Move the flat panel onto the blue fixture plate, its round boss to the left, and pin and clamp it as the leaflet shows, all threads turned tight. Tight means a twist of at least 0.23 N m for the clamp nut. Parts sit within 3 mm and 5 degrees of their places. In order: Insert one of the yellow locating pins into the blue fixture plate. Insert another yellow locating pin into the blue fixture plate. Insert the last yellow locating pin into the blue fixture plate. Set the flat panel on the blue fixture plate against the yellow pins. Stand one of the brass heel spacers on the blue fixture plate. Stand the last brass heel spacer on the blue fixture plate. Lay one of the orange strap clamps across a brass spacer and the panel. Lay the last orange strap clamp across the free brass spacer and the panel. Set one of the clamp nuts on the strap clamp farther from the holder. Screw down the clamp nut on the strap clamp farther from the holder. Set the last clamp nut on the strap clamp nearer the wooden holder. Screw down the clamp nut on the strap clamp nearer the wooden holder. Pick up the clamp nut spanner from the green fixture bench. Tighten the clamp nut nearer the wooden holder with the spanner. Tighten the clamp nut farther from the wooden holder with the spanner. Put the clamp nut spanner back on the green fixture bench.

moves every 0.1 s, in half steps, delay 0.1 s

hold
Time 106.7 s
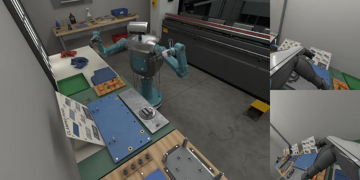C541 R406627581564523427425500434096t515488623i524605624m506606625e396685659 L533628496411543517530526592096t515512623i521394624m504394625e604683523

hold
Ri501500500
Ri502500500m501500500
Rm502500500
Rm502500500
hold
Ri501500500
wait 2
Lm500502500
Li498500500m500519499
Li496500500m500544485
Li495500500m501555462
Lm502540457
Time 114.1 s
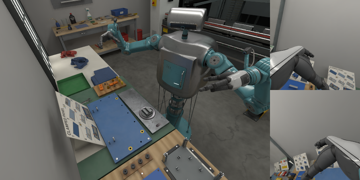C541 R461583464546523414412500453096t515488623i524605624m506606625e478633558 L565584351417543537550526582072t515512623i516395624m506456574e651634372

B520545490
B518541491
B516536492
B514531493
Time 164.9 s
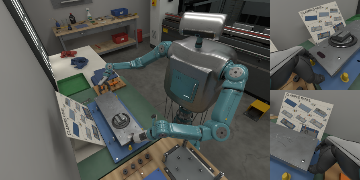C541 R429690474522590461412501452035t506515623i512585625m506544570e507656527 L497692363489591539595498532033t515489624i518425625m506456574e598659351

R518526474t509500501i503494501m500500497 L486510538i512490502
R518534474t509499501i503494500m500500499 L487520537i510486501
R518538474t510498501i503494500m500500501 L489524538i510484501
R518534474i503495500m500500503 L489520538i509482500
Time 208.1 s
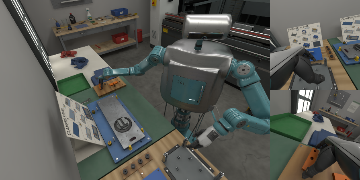C541 R407703515468594488465500594060t515495625i515598626m506543574e504663511 L565664341463587533566500575037t515489624i515418626m506456574e664655354

Rt500499500i500497500
Rt499500500i500499500
Rt500511501i500490501m500500499
Rt500522502i500480502m500500497
Rt501528501i501472501
Rm500500497
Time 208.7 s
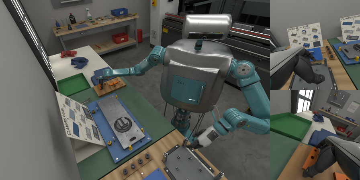C541 R407703515468594488465500594056t515498625i515595626m506543573e504663511 L565664341462587533566500575037t515489624i515418626m506456574e664655354

Rt501527500i502472500m500500497
Rm500500497
R500494500m500500497
R500484500
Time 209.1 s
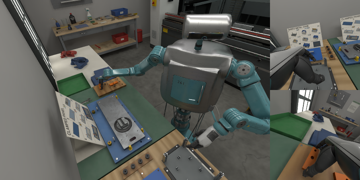C541 R408703515468594488465500594056t515498625i516594626m506544569e504663511 L565664341462587533566500575037t515489624i515418626m506456574e664655354

R500468496m500500497
R503454490500498500500
R509450468500490500500m500500497
R522456436500482500500e508498510
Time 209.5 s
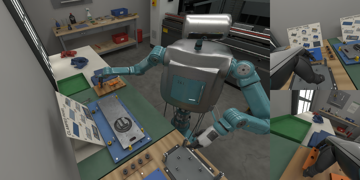C541 R408696514468594488464500593056t515498625i516594626m506544566e504662511 L564664341463587533566500575037t515489624i515418626m506456574e664655354

R533464406498474499500m500501498e513504505
R540472386498466499500e513506501
R541478376498458499500e513508498
R543482372500454500500e507506500
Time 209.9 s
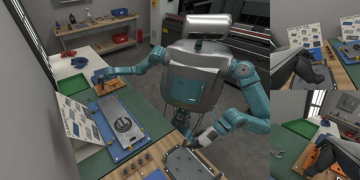C541 R416689490472594480442500581056t515498625i516594626m506545563e507663512 L564664341463587533566500575037t515489624i515418626m506456574e664655354

R542484371498450499500e501502498
R542486371498446499500e495500497
R543488370497442501500e489496496
R543490370497442501500e481494493
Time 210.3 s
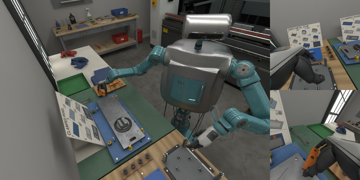C541 R426687463481594471416500554056t515498625i516594626m506545563e507664512 L564664341463587533566500575037t515489624i515418626m506456574e664655354

R541490368498442499500
R541490368498440499500
R541492368497440498500
R541494368497442498500
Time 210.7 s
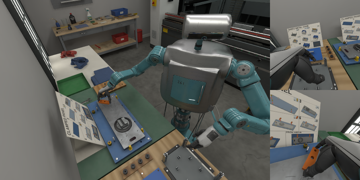C541 R434685439494594466402501520056t515498625i516594626m506545563e502662509 L564664341463587533566500575037t515489624i515418626m506456574e664655354

R542494367497444501500t502527500i500473499e447486459
R542496367497446501500
R541496368498448499500
R540498370498452499500
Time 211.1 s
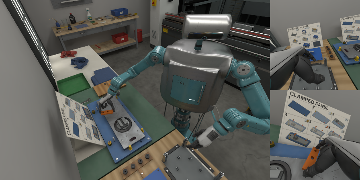C541 R443685411508594466402501481056t515498625i514593626m506545563e491660500 L564664341463587533566500575037t515489624i515418626m506456574e664655354

R538500378496460500500
R535504390496468500500
R530506406498474499500
R523508425498482499500
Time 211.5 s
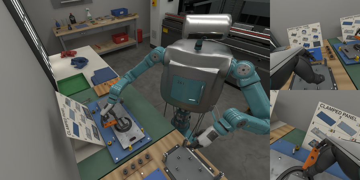C541 R451685387517593469411501455056t515498625i514594626m506545563e484661484 L564664341463587533566500575037t515489624i515418626m506456574e664655354

R516510446497488501500
R511510467497492501500
R506506482
hold
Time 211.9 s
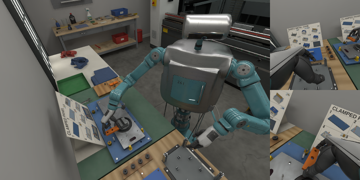C541 R455688377520593470415501448056t515498625i514594626m506545563e484662474 L564664341463587533566500575037t515489624i515418626m506456574e664655354

R501500498500500500500
hold
R500498500
Rt500528500
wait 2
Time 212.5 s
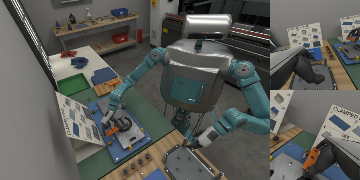C541 R455688377520593470415501448056t515498625i514594626m506545563e485663473 L564664341463587533566500575037t515489624i515418626m506456574e664655354

R501500491
R503500479
R507502465501498503500
R506504459
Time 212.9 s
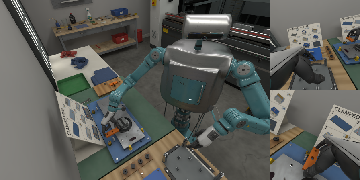C541 R455688374520593470415501448056t514498625i514594626m506545563e485663471 L564664341463587533566500575037t515489624i515418626m506456574e664655354

R505510468501498503500
R504516481
R502518492
R501514498
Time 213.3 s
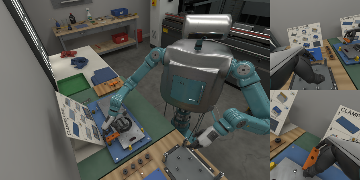C541 R456691368519594471415500447056t514498625i514594626m506545563e486664465 L564664341463587533566500575037t515489624i515418626m506456574e664655354

R499508502
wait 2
R500498500
hold
R500502500
R500508500
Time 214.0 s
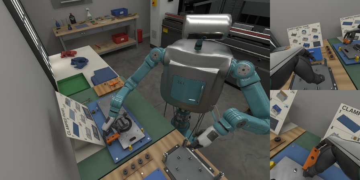C541 R456693368518594470415500447056t514498625i514594626m506545563e487664465 L564664341463587533566500575037t515489624i515418626m506456574e664655354

R500516500
R502522501
R502522501
R500516500t500528500i503473500
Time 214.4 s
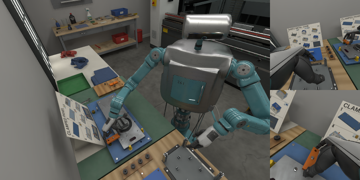C541 R456696368518594470415500447056t514498625i514594626m506545563e488665465 L564664341463587533566500575037t515489624i515418626m506456574e664655354

R500510500
hold
hold
hold
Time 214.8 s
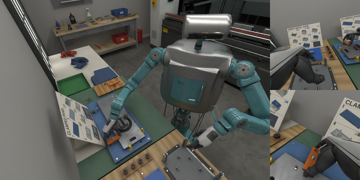C541 R456698368519594470415500447056t513498625i516594626m506545563e488666465 L564664341463587533566500575037t515489624i515418626m506456574e664655354

Rt501514501i500486501
Rt501500500i499500500
Rt500499500i500501500
R500498500t500499500i500501500
Rt500499500i501501500
Rt500498500i500502500
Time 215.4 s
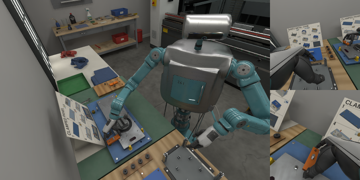C541 R456698368518594470415500447060t513496624i516596626m506545563e488666465 L564664341463587533566500575037t515489624i515418626m506456574e664655354

Rt501494499i500507499m500499504
Rm500500506
Rt502497500m500500506
Rm500500506
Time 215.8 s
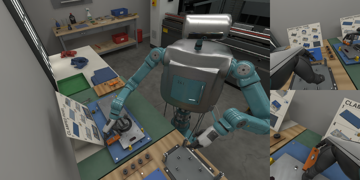C541 R456698368518594470415500447069t514490624i516603625m506544568e488666465 L565664341463587533566500575037t515489624i515418626m506456574e664655354

Rt501500500m500499505
hold
Rm500500502
hold
R500494500
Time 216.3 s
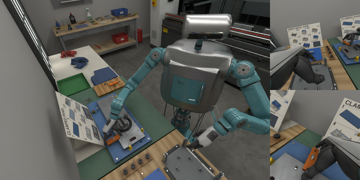C541 R456698368518594470415500447069t515490624i516603625m506543574e488666465 L565664341463587533566500575037t515489624i515418626m506456574e664655354

R500484500
R500470500
R500458500
R498454511
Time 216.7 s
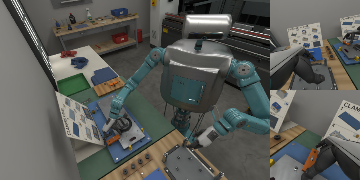C541 R456695368518594470415500447069t515490624i516603625m506544574e487665465 L565664341463587533566500575037t515489624i515418626m506456574e664655354

R495460532
R492470565
R489478593
R485486615501498498500
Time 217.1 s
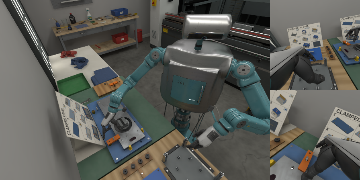C541 R455687375518594470415499447069t515490624i516603625m506544574e485663471 L565664341462587533566500575037t515489624i515418626m506456574e664655354

R484490625
R483494630
R485498631
R484502632500498500500
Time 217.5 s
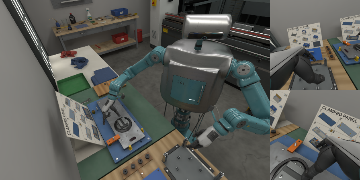C541 R452684400519594470416500446069t515490624i516603625m506544574e485656496 L564664341462587533566500575037t515489624i515418626m506456574e664655354

R484502632
R484504632
R481504633
R481506633503500499500
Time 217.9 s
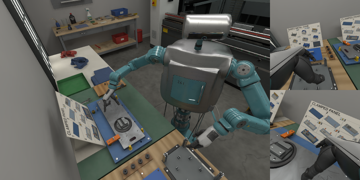C541 R449684427519594470416500445069t515490624i516603625m506544574e497651518 L565664341462587533566500575037t515489624i515418626m506456574e664655354

R483508634
R483510634
R483510634502498501500
R483510634
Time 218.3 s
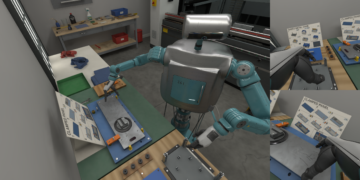C541 R446686455519594471416500445069t515490624i516603625m506544574e511648529 L565664341462587533566500575037t515489624i515418626m506456574e664655354

R484510632
R483510630
R483512630
R484514628
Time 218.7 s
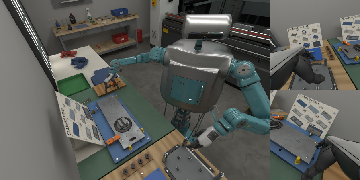C541 R442688486519594471417500444069t515490624i516603625m506544574e521646534 L565664341462587533566500575037t515489624i515418626m506456574e664655354

R485516626
R487518616
R486518601502498501500
R489518582
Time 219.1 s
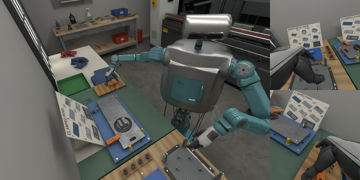C541 R439691509519594471417500444069t515490624i516603625m506544574e519644534 L565664341462587533566500575037t515489624i515418626m506456574e664655354

R492516565
R495514548
R496512530
R498508515
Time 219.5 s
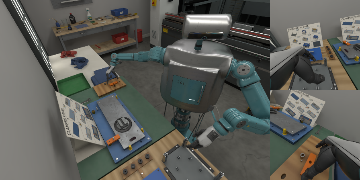C541 R437694523519594471418499443069t515490624i516603625m506544574e514643533 L565664341462587533566500575037t515489624i515418626m506456574e664655354

R500504504
hold
hold
hold
hold
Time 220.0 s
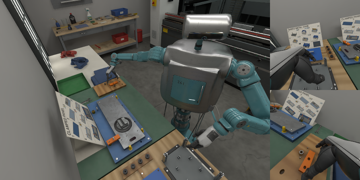C541 R437695525519594472418500443069t515490624i516603625m506544574e513643533 L565664341463587533566500575037t515489624i515418626m506456574e664655354

R502508497
R503518490
R503530490499498497500
R501538494t500506501i499497501
R501532498t500508501i499495501
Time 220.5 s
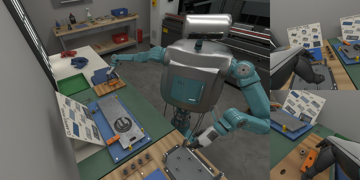C541 R438699524520594472418500443069t515490624i516603625m506544574e513644532 L565664341462587533566500575037t515489624i515418626m506456574e664655354

R501522498
Rt500505500i500496500
R500502500t500502500i500496500
Rt500499500i500498500
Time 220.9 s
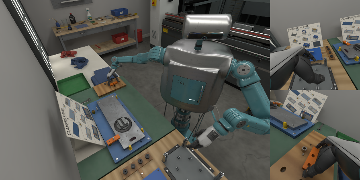C541 R438703524520594472418501443059t515497624i515598626m506544574e512646530 L565664341462587533566500575037t515489624i515418626m506456574e664655354

Rt500510501i500492502m500500499
Rt500521501i501481502m500500497
Rt501530500i502473501
Rm500500497
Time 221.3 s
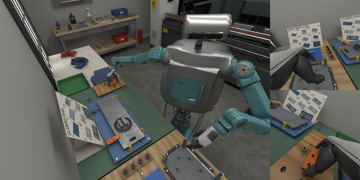C541 R438703524520594472418501443056t515499625i515595626m506544572e512646530 L565664341462587533566500575037t515489624i515418626m506456574e664655354

Ri501473500m500500497
R500500500m500500497
R500494500t501529499m500500497
R500482500
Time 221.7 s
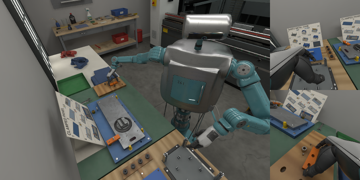C541 R438703524520594472418501443055t515499625i515595626m506544569e512646530 L565664341463587533566500575037t515489624i515418626m506456574e664655354

R500466496500504500500m500500497
R502452489500510500500
R504448470500522500500m500500497
R507456437500538500500
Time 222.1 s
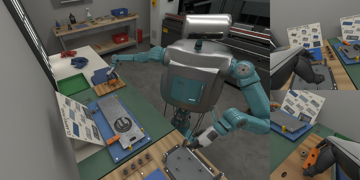C541 R438696522519594471415501447055t515500625i515595626m506544565e515645532 L564664341463587533566500575037t515489624i515418626m506456574e664655354

R511468407500556500500e584544492
R514478390497572501500m500501499e579584457
R512484382497582501500e563598433
R512488382499586502500e539590423
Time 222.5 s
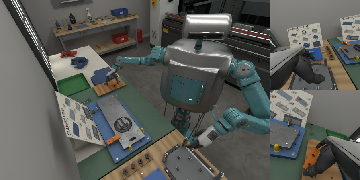C541 R440690499503594466400502495055t515500625i515595626m506545563e533658527 L565664341463587533566500575037t515489624i515418626m506456574e664655354

R510490385499590502500e513586408
R511494388499592502500e484580397
R509496387499592502500e459574378
R510502382501594503500e441566353
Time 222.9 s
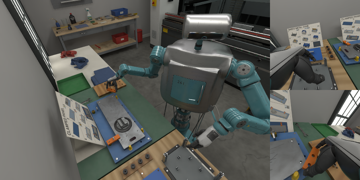C541 R442689479483594470413501550055t515500625i515595626m506545563e534672512 L565664341463587533566500575037t515489624i515418626m506456574e664655354

R511504376502592501500e432548334
R511506381500580500500e441528337
R510510394501564498500e460510348
R508516416501546498500e477498382
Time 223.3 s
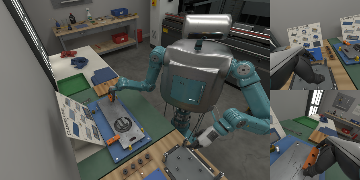C541 R443690455467593485459500591055t515500625i515595626m506545563e523682480 L564664341463587533566500575037t515489624i515418626m506456574e664655354

R507516434503532499500e485492419
R504514458503520499500
R502512478500510500500
R501508491
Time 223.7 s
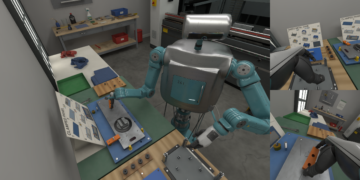C541 R444694443465593493479499598055t515500625i515595626m506545563e519681461 L564664341463587533566500575037t515489624i515418626m506456574e664655354

hold
hold
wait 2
R502508501t502527500
R502516501
